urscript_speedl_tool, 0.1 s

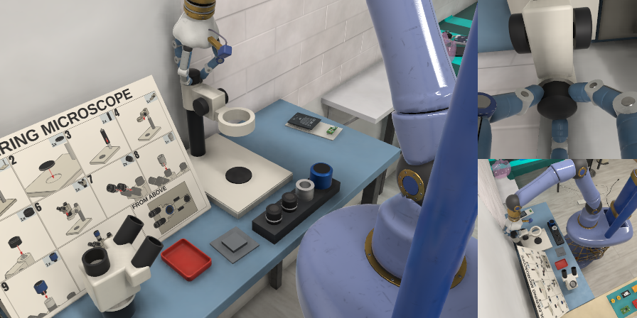R -112 447 928, -19 96 20, -97 -15 -20, 32, tips 0 -24 145, 21 9 144, -20 15 144. Base. Camera 678, -1 59 81, 100 2 0

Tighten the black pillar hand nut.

speedl(in_tool([0.001, 0.003, -0.002, 0.11, -0.07, 0.55]), a=5)
rq_move(225)
set_thumb([0.000, 0.000, 0.000])
set_index([-0.003, 0.011, 0.005])
set_middle([0.000, 0.000, 0.000])
set_base([0.000, 0.000, 0.00])
